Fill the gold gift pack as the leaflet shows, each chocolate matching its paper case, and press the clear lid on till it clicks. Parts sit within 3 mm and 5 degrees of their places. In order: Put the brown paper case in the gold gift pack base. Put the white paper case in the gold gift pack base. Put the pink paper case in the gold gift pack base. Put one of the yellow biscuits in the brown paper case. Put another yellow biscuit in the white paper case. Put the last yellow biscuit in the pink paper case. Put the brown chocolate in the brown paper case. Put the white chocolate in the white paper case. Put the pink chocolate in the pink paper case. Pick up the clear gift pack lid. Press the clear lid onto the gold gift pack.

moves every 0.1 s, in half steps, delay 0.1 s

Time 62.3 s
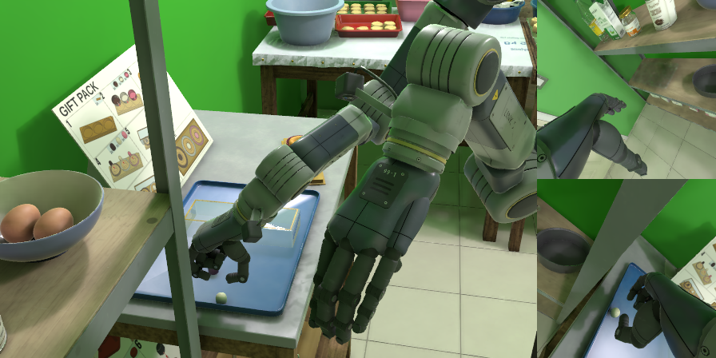C530 R473671461500600500403500523015t517526607i517568608m506543574r490540566l478539560e546623519 L518607376500600500571500570096t515512623i521394624m504394625r487393622l472396602e575609432

R504538499
R504532499t500504500i500496500
R503520500t501510500i501492500
Rt500503499i500497499m500500499l501500499
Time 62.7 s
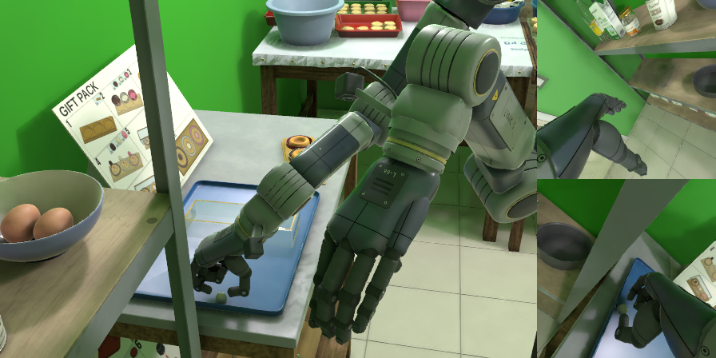C530 R473679461500600500403500523014t517526607i517567608m506543574r490540566l478539560e547624519 L517607376500600500571500570096t515512623i521394624m504394625r487393622l472396602e575609432

Rt500501500i500497500m499500500l501500500
R503498500t500504500i501495500
Rt500498499i500497499
Rt500501500i500497500
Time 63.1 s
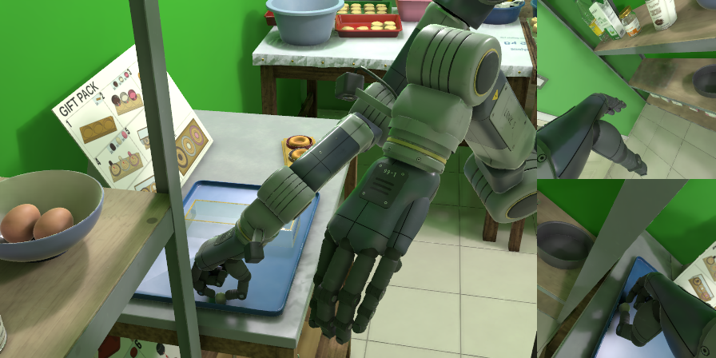C530 R473680461500600500403500523006t517531607i518562608m506543574r490540566l479539559e547624519 L518607376500600500571500570096t515512623i521394624m504394625r487393622l472396602e575609432

Rt500499499i500498499m501500500
Rt501503499i501496499m501500498r500500498l500501499
Rm500500497r500500497l500500497
Rt501504498i501496498m500500497
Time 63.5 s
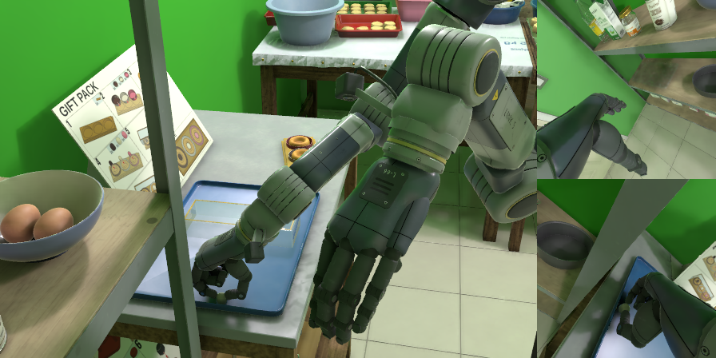C530 R473680461500600500403500523005t517532606i518559608m506543574r490540566l479539559e547624519 L518607376500600500571500570096t515512623i521394624m504394625r487393622l472396602e575609432

Rt500505498i500495498m500500497r500500497l500500497
R501494502t500505498i501494497m500500497r500500497
R501488502t500506498i501493497m500500497l501501498
R503476500t500506497m500500497r500500497l501501498e490492503
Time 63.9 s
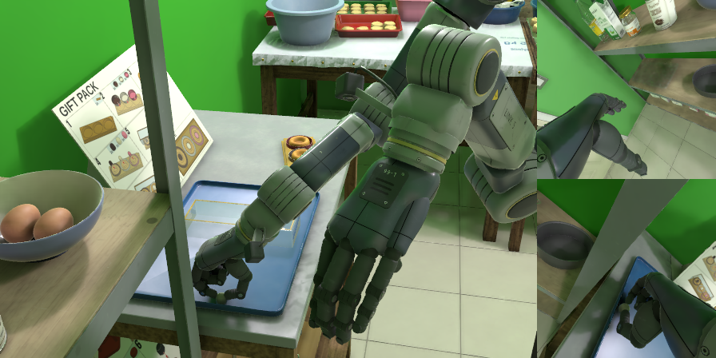C530 R473680461500600500403500523004t518532606i518559608m506543570r490540562l479539556e547624519 L518607376500600500571500570096t515512623i521394624m504394625r487393622l472396602e575609432

R504462502
R506446515m500500497r500501497l500500498
R512442531
R520458559i501493496m500500497l500501498
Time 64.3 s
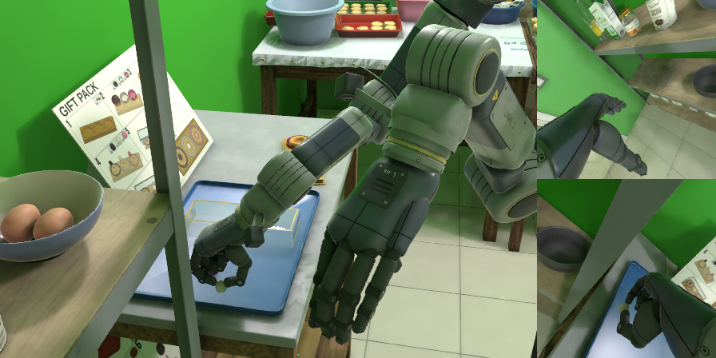C530 R474672462500600500403500523004t517533607i518559608m506543566r490540559l479540554e547624521 L517607376500600500571500570096t515512623i521394624m504394625r487393622l472396602e575609432

R529480585
R535494598m500501498r499501499
R536498599
R535498598
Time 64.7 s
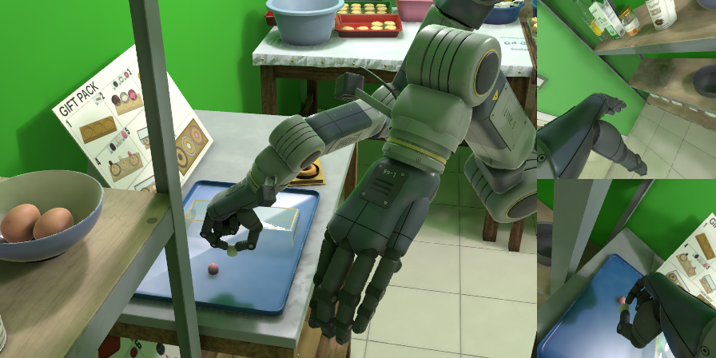C530 R479666479500600500403500523004t517533607i518559608m506543564r490541557l479541552e558630530 L518607376500600500571500570096t515512623i521394624m504394625r487393622l472396602e575609432

R534500599m500501500r500501499l500501499e582524518
R534500599
R535500598
R535500598
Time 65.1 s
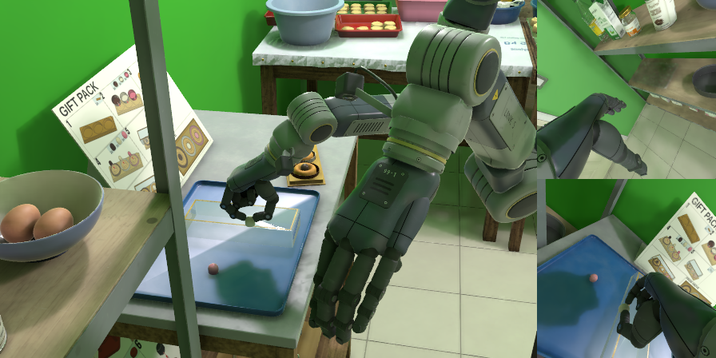C530 R486666501500600500403500523004t517533607i518559608m506545563r490542556l478542551e578636534 L518607376500600500571500570096t515512623i521394624m504394625r487393622l472396602e575609432

R534500599
R534498599
R535498598
R535500598
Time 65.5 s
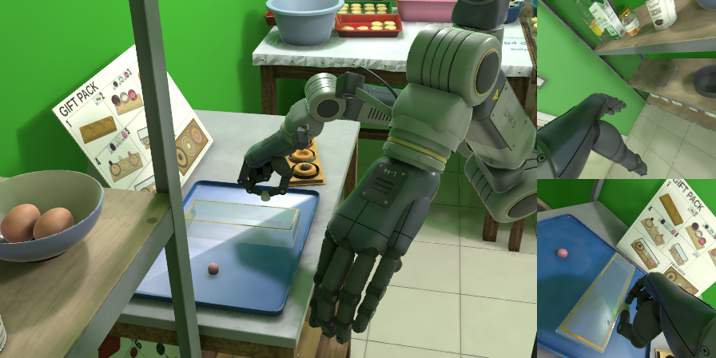C530 R494666522500600499403500523005t517533607i518559608m506545563r490542556l478542551e594638526 L518607376500600500571500570096t515512623i521394624m504394625r487393622l472396602e575609432

R534500599
R534498599
R535498598502500499500
R534500599
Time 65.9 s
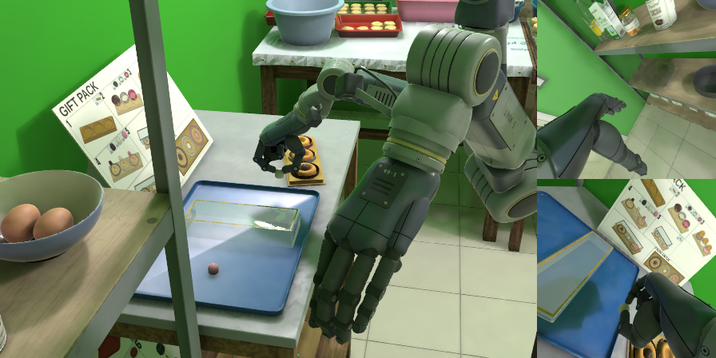C530 R501666544500600500403500523005t517533607i518559608m506545563r490542556l478542551e599637519 L518607376500600500571500570096t515512623i521394624m504394625r487393622l472396602e575609432

R534498599
R535498598
R535500598
R532506593
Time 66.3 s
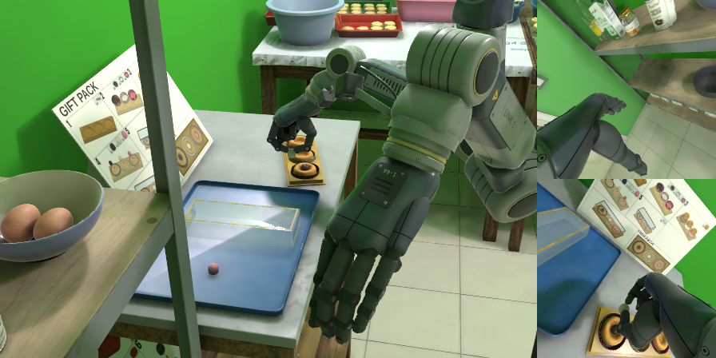C530 R509666565500600500403500523005t517533607i518559608m506545563r490542556l478542551e595637520 L517607376500600500571500570096t515512623i521394624m504394625r487393622l472396602e575609432

R528512581
R519524550
R511530522
R506520505
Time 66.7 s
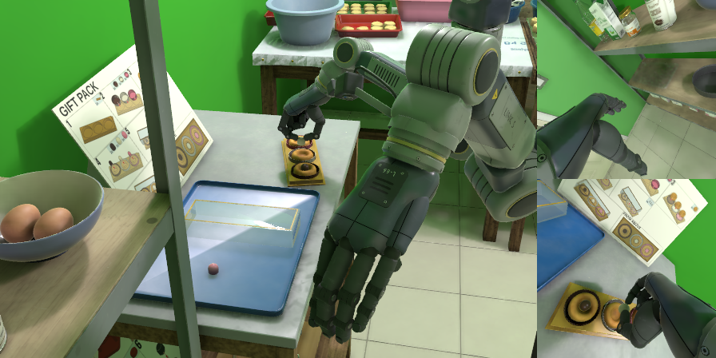C530 R514669582500600500403500523005t517533607i518559608m506545563r490542556l478542551e591638525 L517607376500600500571500570096t515512623i521394624m504394625r487393622l472396602e575609432

R503506500
hold
hold
hold
hold
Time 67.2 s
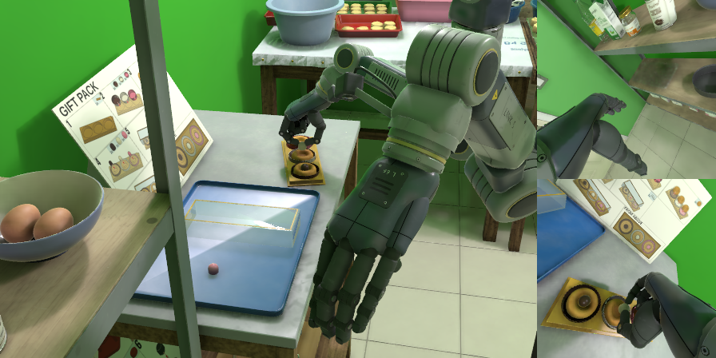C530 R514672583500600500403500523005t517533607i518559608m506545563r490542556l478542551e591638525 L517607376500600500571500570096t515512623i521394624m504394625r487393622l472396602e575609432

R503498498
R502498496
hold
hold
hold
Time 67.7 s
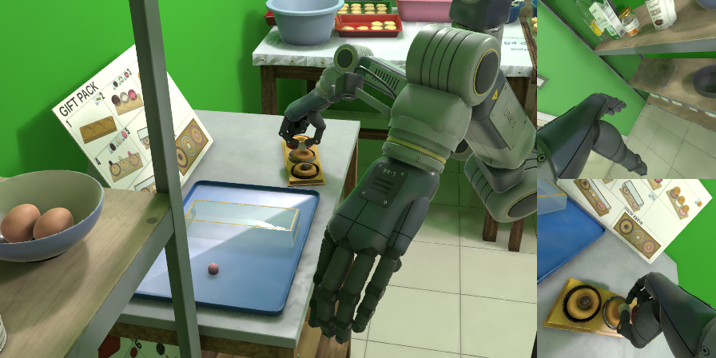C530 R514672583500600500403500523005t517533607i518559608m506545563r490542556l478542551e591638524 L517607376500600500571500570096t515512623i521394624m504394625r487393622l472396602e575609432

R503508500
R503518500
R503522500
R501518502t500505497i501495497r500501500
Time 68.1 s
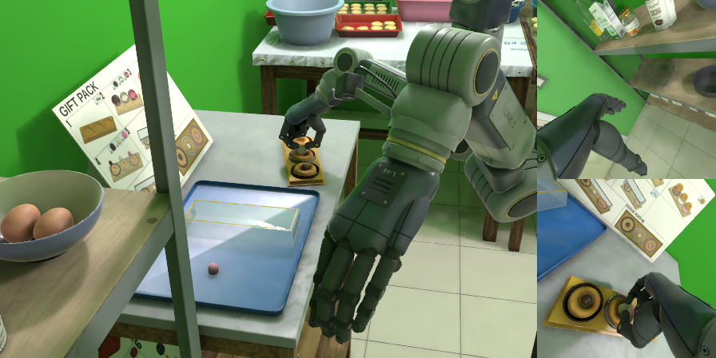C530 R514675583500600500403500523005t517533607i518559608m506545563r490542556l478542551e591638524 L517607376500600500571500570096t515512623i521394624m504394625r487393622l472396602e575609432

Rt500502499i500498499r500501500
Rt500499500i500501500r500499500
Rt500497500i500502500r500499500
Rt500495502i499504500
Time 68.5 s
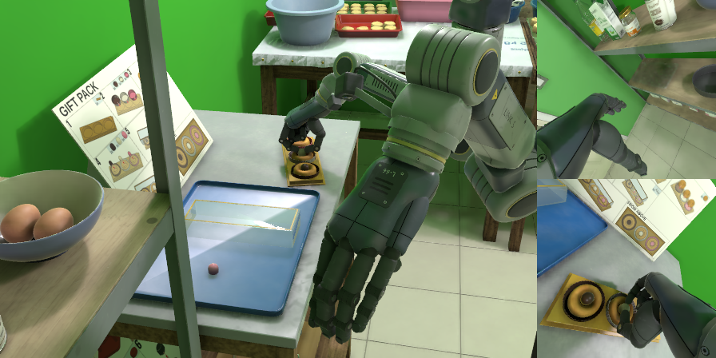C530 R514677583500600500403500523005t517532607i518559608m506545563r490542556l478542551e591638524 L517607376500600500571500570096t515512623i521394624m504394625r487393622l472396602e575609432

Rt500494501i499507500m500499503r500499502l500499502
Rt500497500m500499507r500499503l500499503
Rm500498508r500499508l501498506
R503494498t500501499m500499507r500499506l500499504
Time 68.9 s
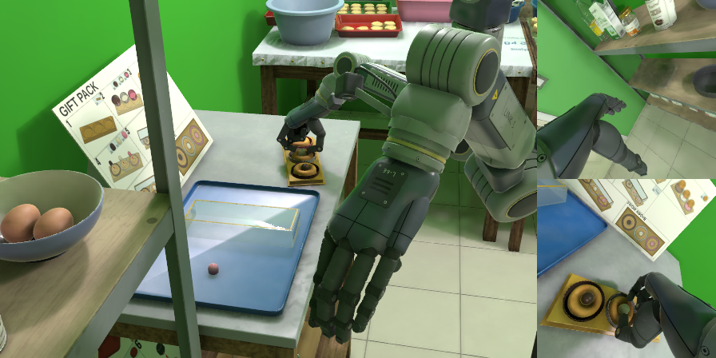C530 R514677583500600500403500523013t517527607i517566608m506544568r490541558l478541553e591638524 L517607376500600500571500570096t515512623i521394624m504394625r487393622l472396602e575609432

R499472491m500500505l500500503
R493452480t500499499i500501499r500500502l500500502
R480462448r500500502
R467484416t500499500
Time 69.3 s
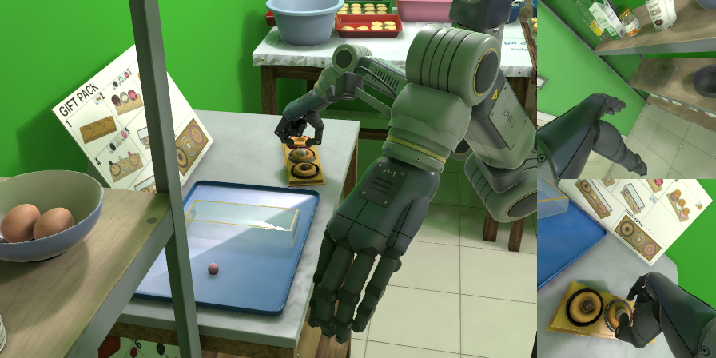C530 R513670580500600501403500523014t517527606i517567608m506543574r490540564l478540557e591638524 L517607376500600500571500570096t515512623i521394624m504394625r487393622l472396602e575609432

R459496401l500500501
R458496400r500500501
R459498401
R458498403l501499501
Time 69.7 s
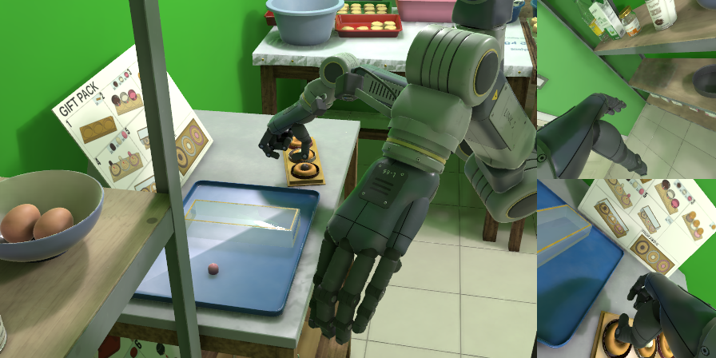C530 R503669558500600501403500523014t517526607i517568607m506543574r490540566l478540558e595637521 L517607376500600500571500570096t515512623i521394624m504394625r487393622l472396602e575609432

R459500401
R459500401
R459498401
R459498401
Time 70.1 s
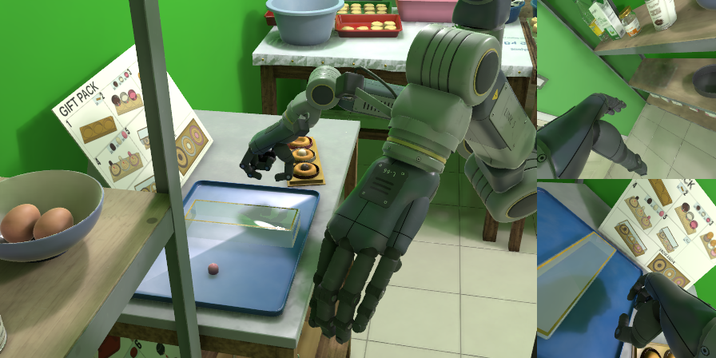C530 R494669537500600501403500523014t517526607i517568607m506543574r490540566l479539559e595637524 L518607376500600500571500570096t515512623i521394624m504394625r487393622l472396602e575609432

R458498403e450498543
R458498403e435494546
R460500406e423490537
R461498400
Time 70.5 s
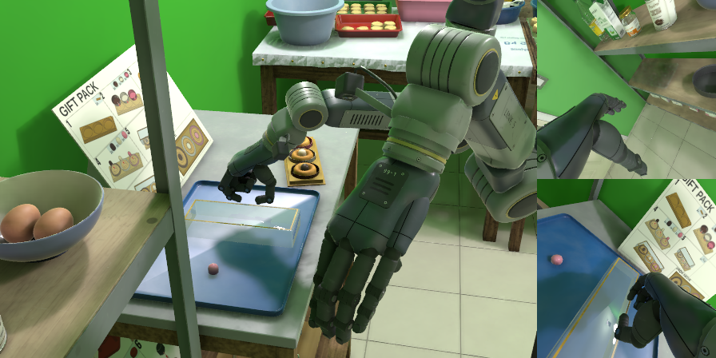C530 R484669515500600501403500523014t517526607i517568607m506543574r490540566l479539559e584637532 L517607376500600500571500570096t515512623i521394624m504394625r487393622l472396602e575609432

R459498401
R459498401
R460498406
R464498415
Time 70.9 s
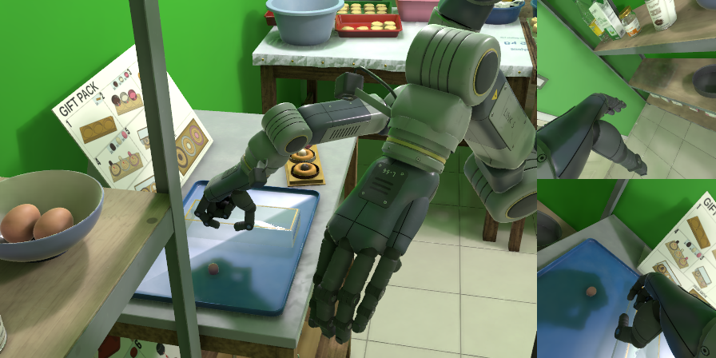C530 R474670494500600501403500523014t517526607i517568607m506543574r490540566l479539559e565633535 L517607376500600500571500570096t515512623i521394624m504394625r487393622l472396602e575609432

R475502437
R485506459
R494504482
hold
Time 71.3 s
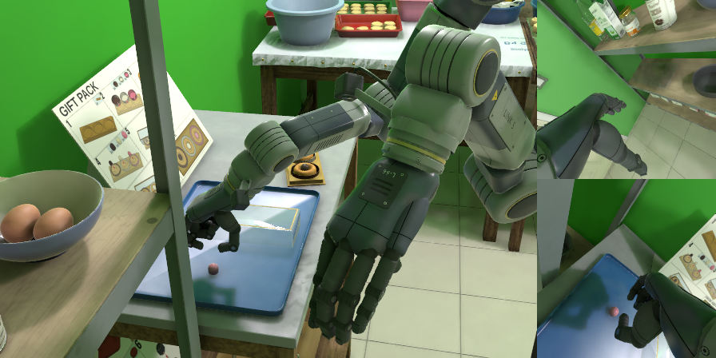C530 R468671481500600501403500523014t517526607i517568607m506543574r490540566l479539559e553628530 L517607376500600500571500570096t515512623i521394624m504394625r487393622l472396602e575609432

hold
R503500500
R502502499
R503518500
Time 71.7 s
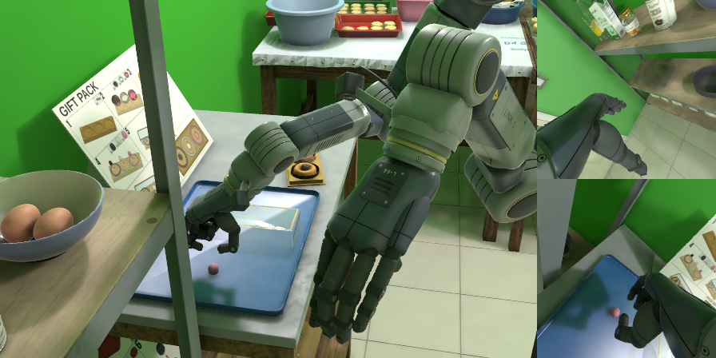C530 R468671481500600500403500523014t517526607i517568607m506543574r490540566l479539559e552628529 L518607376500600500571500570096t515512623i521394624m504394625r487393622l472396602e575609432

R503534500
R504540499
R503534500t500504500i500496501e498498501
R503520500t500511500i501490501
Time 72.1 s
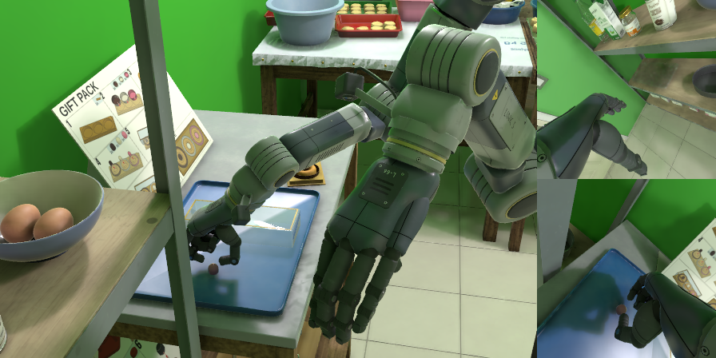C530 R469678481500600500403500523014t517526607i517568607m506543574r490540566l479539559e553628529 L517607376500600500571500570096t515512623i521394624m504394625r487393622l472396602e575609432

Rt500503499i500498499r500500499
Rt500500499i500497500r499500500
R502498499t500495499i500498499
Rt500499499i501495499m500500499r500500499l500500499
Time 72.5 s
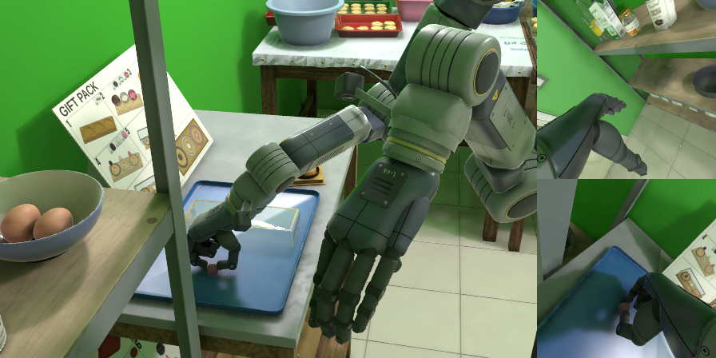C530 R469680481500600500403500523007t517531606i518563608m506543574r490540566l479539559e553628529 L517607376500600500571500570096t515512623i521394624m504394625r487393622l472396602e575609432

Rt500501501i500497500m500500501r501500500l500500501
Rt500504501i500497501m500500501
Rt500504501i500498501m500500501r500500501l500500501
Rt500501500i500499500
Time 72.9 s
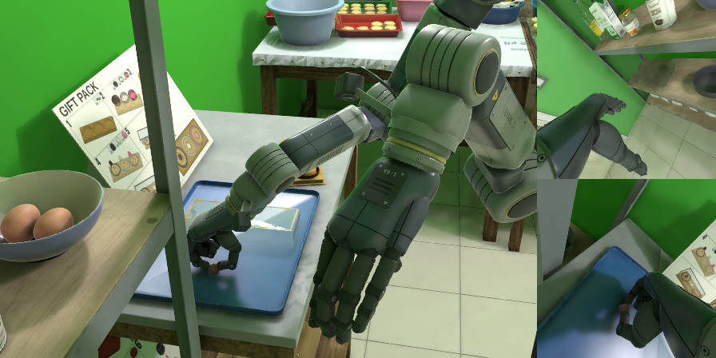C530 R468680481500600500403500523005t517531607i518559608m506543574r491540566l479539560e553628529 L517607376500600500571500570096t515512623i521394624m504394625r487393622l472396602e575609432

Rt501502499i501497498m500500499r499500499l500500499
Rt501503498i501496497m500500497r500500497l500500497
Rl501500497
R503496500t500505498i501494497m500500497r500500497
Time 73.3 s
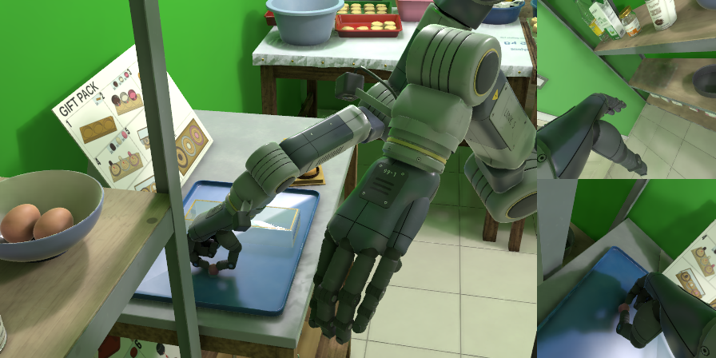C530 R468680481500600500403500523004t518532607i518559608m507543573r490540564l478539558e553628529 L518607376500600500571500570096t515512623i521394624m504394625r487393622l472396602e575609432

R503492500i501493497m500500497r500500497l501501497
R503482500t500506497m500500497
R503466500i501492496m500500497r500500497
R505450511m500500497r500500497l500500498
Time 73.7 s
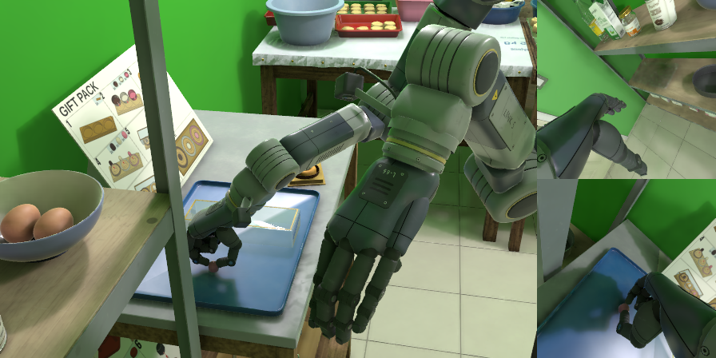C530 R469677481500600500403500523004t518532607i518559608m507543569r490540561l479540555e553628529 L517607376500600500571500570096t515512623i521394624m504394625r487393622l472396602e575609432

R511438526
R523448553m500500497r500501498l500500498
R532472583
R539492600
